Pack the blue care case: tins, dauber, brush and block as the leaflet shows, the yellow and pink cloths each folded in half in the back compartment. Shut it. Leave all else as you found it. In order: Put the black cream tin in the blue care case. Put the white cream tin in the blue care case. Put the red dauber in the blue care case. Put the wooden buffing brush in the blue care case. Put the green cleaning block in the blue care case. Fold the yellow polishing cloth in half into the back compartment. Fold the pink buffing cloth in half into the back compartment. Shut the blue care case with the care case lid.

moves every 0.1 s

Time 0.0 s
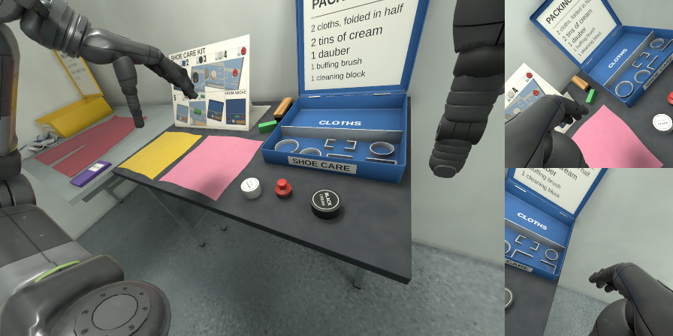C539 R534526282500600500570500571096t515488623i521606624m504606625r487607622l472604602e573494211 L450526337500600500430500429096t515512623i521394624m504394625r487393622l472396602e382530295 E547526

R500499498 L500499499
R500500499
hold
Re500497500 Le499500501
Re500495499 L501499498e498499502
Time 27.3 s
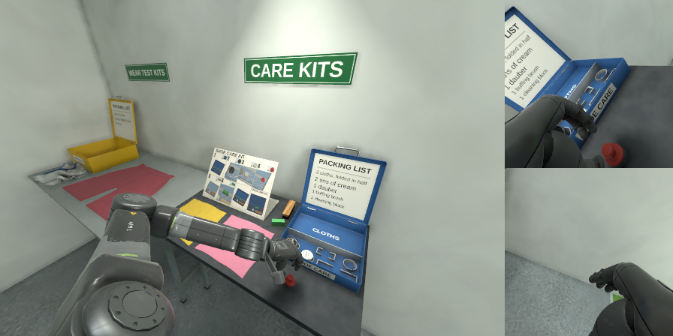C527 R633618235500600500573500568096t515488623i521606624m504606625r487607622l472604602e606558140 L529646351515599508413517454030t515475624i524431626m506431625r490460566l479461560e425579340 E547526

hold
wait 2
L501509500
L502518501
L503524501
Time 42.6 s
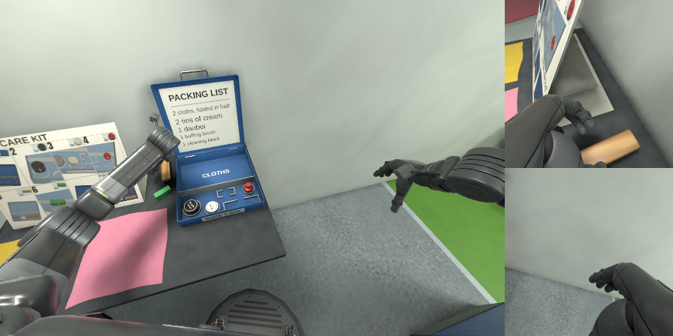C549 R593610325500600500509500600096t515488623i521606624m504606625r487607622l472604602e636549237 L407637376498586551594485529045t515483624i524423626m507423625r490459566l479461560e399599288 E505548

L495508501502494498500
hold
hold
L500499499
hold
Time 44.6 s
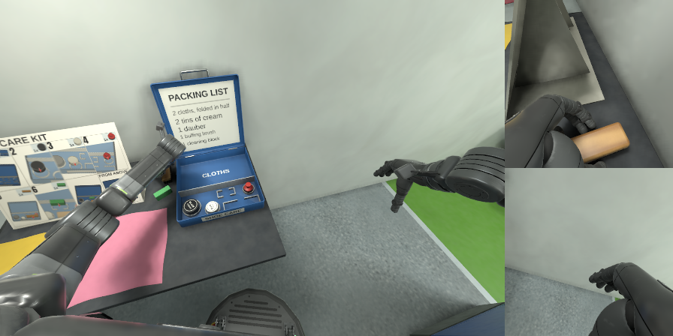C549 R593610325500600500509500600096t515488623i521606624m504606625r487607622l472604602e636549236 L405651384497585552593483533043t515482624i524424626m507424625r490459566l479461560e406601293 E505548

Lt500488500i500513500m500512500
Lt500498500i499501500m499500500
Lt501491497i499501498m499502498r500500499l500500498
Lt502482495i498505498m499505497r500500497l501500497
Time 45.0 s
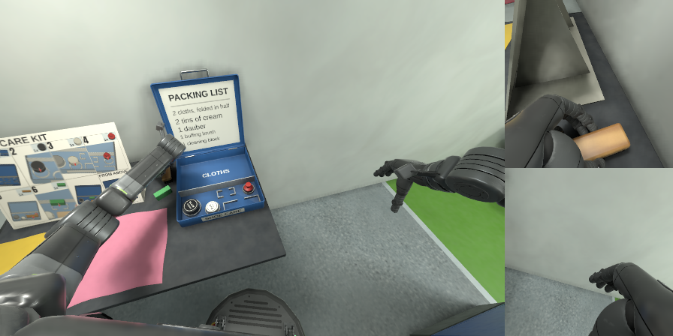C549 R593610325500600500509500600096t515488623i521606624m504606625r487607622l472604602e636549236 L405651384497585552593482533034t515478625i524430626m506428625r490460566l478461559e406601293 E505548

Lt502480495i499508498m500508497
Lt501481495i499511498m500510497r500500497l501499497
L499494497m500511497r500500497
L499484492l500500498
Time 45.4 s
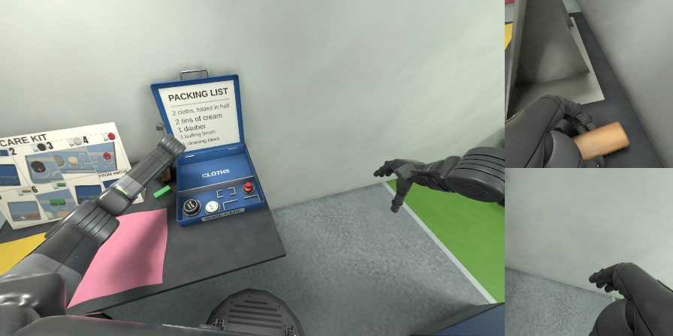C549 R593610325500600500509500600096t515488623i521606624m504606625r487607622l472604602e636549236 L405651383497585552593483533031t515475624i524430625m506429625r490460562l479460556e406601292 E505548

L501471485500501500500r500500497l500500498
L503461477500503499500
L509455474499508499500r500499497l500499498
L517453475498514498500e474488487
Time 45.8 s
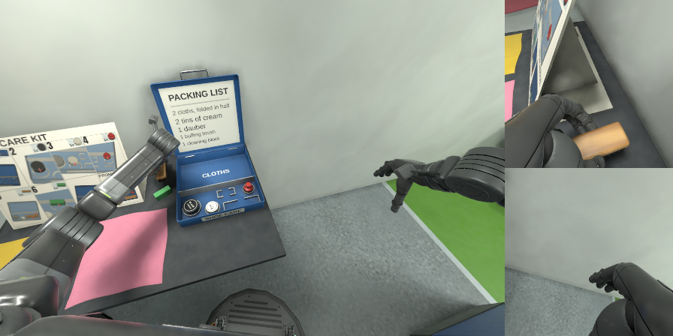C549 R593610325500600500509500600096t515488623i521606624m504606625r487607622l472604602e636549236 L407637376500585552594482529031t515476624i524430625m506429625r490459559l479460553e398600288 E505548

L526455477498519497500e477486490
L532460478498521496500r500499498l500499498
L538466479498522496500
L543473479498522497500
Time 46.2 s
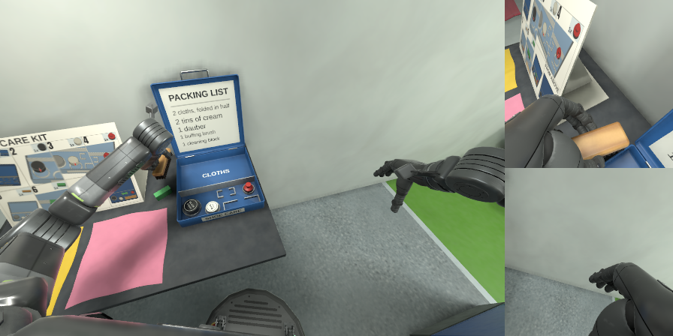C549 R593610325500600500509500600096t515488623i521606624m504606625r487607622l472604602e636549237 L419622368517586548598478504031t515476624i524430625m506429625r490458556l478459551e391596285 E505548

L547480479498521497500
L551486480498521496500e505501505
L554492480498521496500e508503506
L555498481498521496500e511505507
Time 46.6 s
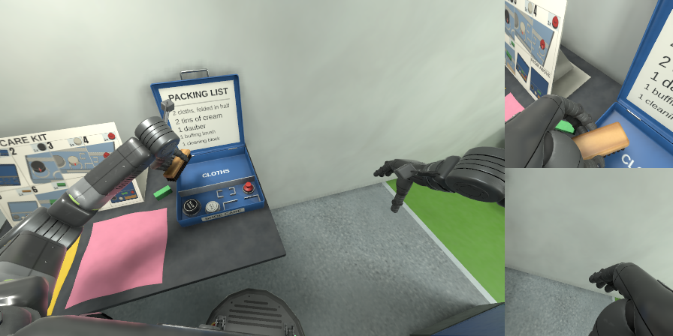C549 R593610325500600500509500600096t515488623i521606624m504606625r487607622l472604602e636549237 L439616359533586539594474478031t515476624i524430625m506429625r490458556l478458551e393596286 E505548

L555504482498521496500
L554509484498522496500
L551513485498521497500
L549516486498521497500
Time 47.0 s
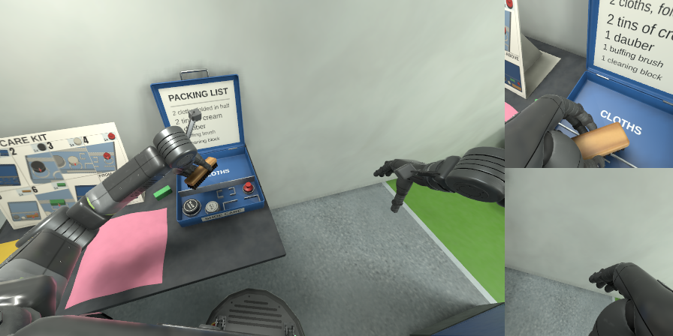C549 R593610325500600500509500600096t515488623i521606624m504606625r487607622l472604602e636549237 L460619353546585525583469453031t515476624i524430625m506429625r490458556l478458551e399600288 E505548

L545518487498521496500
L541519489498521496500e509508500
L536520490498521496500e506506500
L532520491498521496500e505505499
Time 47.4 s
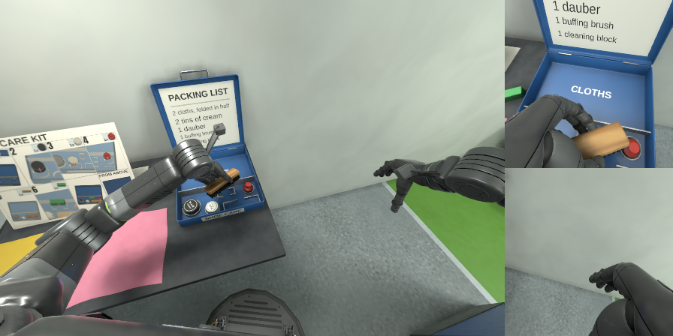C549 R593610325500600500509500600096t515488623i521606624m504606625r487607622l472604602e636549237 L478626347555583509565464433031t515476624i524430625m506429625r490458556l478458551e403603289 E505548

L528520492498521496500t500482495r499499500
L524520493499521496500
L519519494499521496500
L515517495499520497500
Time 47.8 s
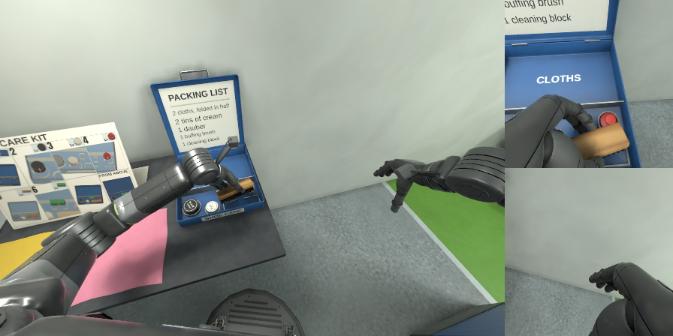C549 R593610325500600500509500600096t515488623i521606624m504606625r487607622l472604602e636549237 L488634344559581491542460419031t514476624i524430625m506429625r489457556l478458551e404606288 E505548

L511514497499517497500
L507510498499513497500
L503506498499509498500
L500502499
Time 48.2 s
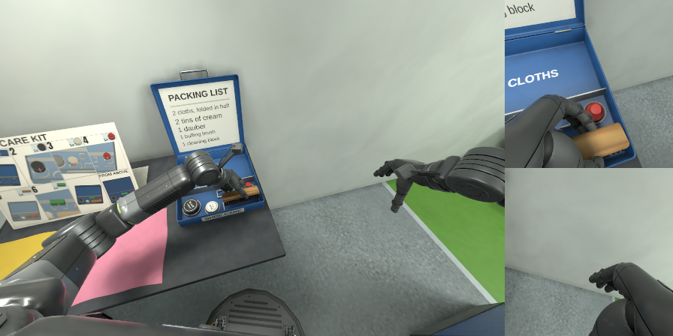C549 R593610325500600500509500600096t515488623i521606624m504606625r487607622l472604602e636549237 L491639342558578478525458413031t514476624i524430625m506429625r489457556l478458551e404606287 E505548

hold
hold
L500507501500499502500
L500514501501498503500
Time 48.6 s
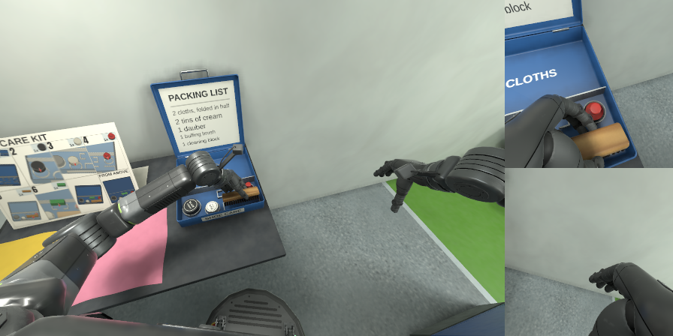C549 R593610325500600500509500600096t515488623i521606624m504606625r487607622l472604602e636549237 L492641343557579478525458413031t514476624i524430625m506429625r489457556l478458551e405606287 E505548

L500519500501498503500
L499517500
L499515500
L499511500
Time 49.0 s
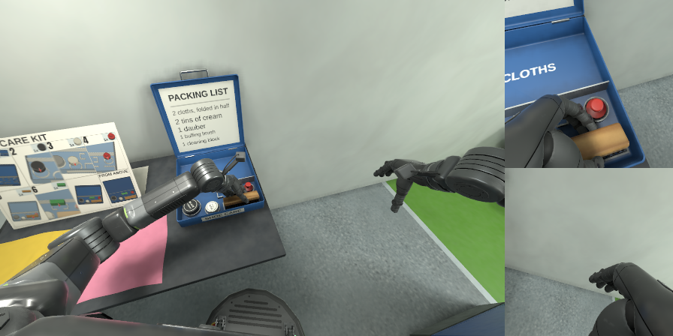C549 R593610325500600500509500600096t515488623i521606624m504606625r487607622l472604602e636549237 L492648343556580480527459413031t514476624i524430625m506429625r489457556l478458551e406608286 E505548

L499506499
L499502499
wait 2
L499499500
Lt501491498i499505499m500505498
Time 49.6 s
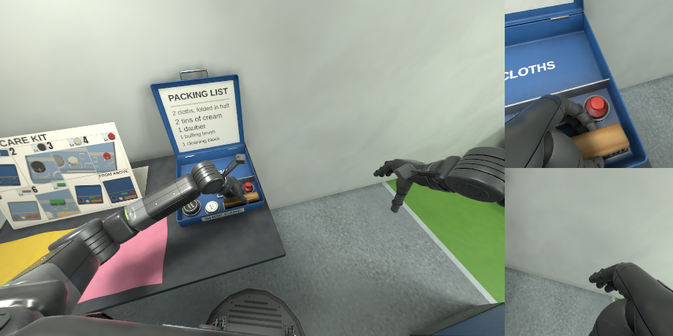C549 R593610325500600500509500600096t515488623i521606624m504606625r487607622l472604602e636549237 L492649343556581480527459413031t514476624i524430625m506429625r489457556l478458551e406609285 E505548

Lt500499500i500501500m500501500
Lt500501500i500499500m500499500
Lt500501500i500498500m500498500
Lt500501500i500497500m500498500
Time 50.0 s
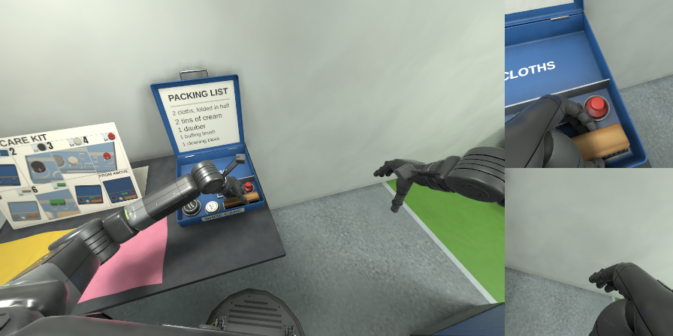C549 R593610325500600500509500600096t515488623i521606624m504606625r487607622l472604602e636549237 L492649343556581480527459413036t514478624i524428626m506427625r489457556l478458551e406609285 E505548

Lt500502500m500497500
hold
Lm500499500
L499494501m500501500
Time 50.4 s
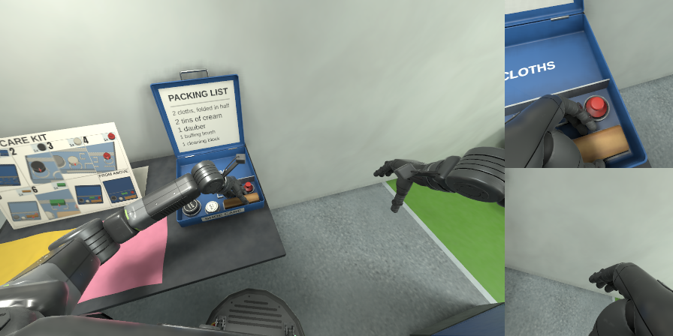C549 R593610325500600500509500600096t515488623i521606624m504606625r487607622l472604602e636549237 L492649343556581480527459413039t514480624i524427626m506425625r489457556l478458551e406609285 E505548

L499483502t501500500i500499500r500501502l500501503e498492507
L498474502r500502506
L498471501t501501500r500500505l501502506
L498477500r500501503
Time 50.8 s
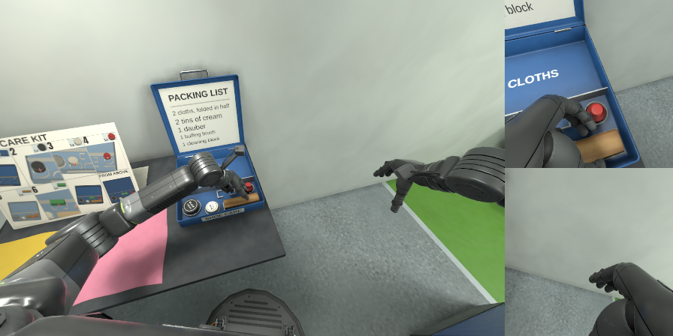C549 R593610325500600500509500600096t515488623i521606624m504606625r487607622l472604602e636549237 L491640343556581480527459413039t515480624i524426626m506426625r490459561l478460555e406606288 E505548

Lr500500502l500500503
L499496500r500500502l500500502
Lr500500502
Lr500500502
L498499500t500503500i500497500m500497500r500500502l501500501
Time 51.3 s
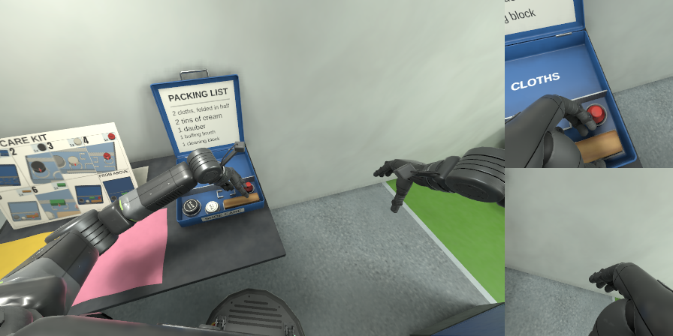C549 R593610325500600500509500600096t515488623i521606624m504606625r487607622l472604602e636549237 L491638344556581480527459413040t515481624i524426626m506426625r490459564l478461558e406605289 E505548

L491497500501504501500t500508500i500492500m500492500r500500502l501500501
L481495501503508502500t500513500i500487500m500486500
L468492502506512504500t500513500i500487500m500487500r500501501
L458491503508515505500
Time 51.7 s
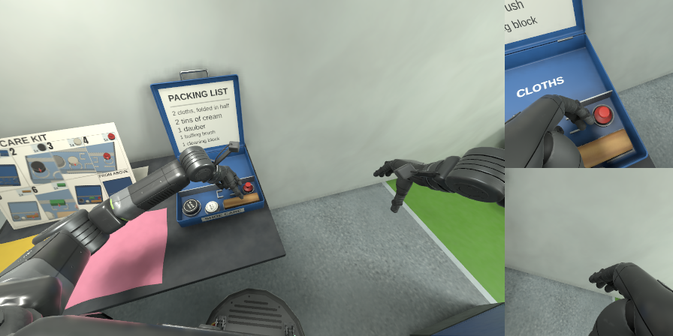C549 R593610325500600500509500600096t515488623i521606624m504606625r487607622l472604602e636549237 L485637344552583478520463409064t515492624i524413626m506413626r490459566l479461559e400602288 E505548

L451490505508517506500
L450490507508518505500
L449491509508518505500
L448492510508518506500
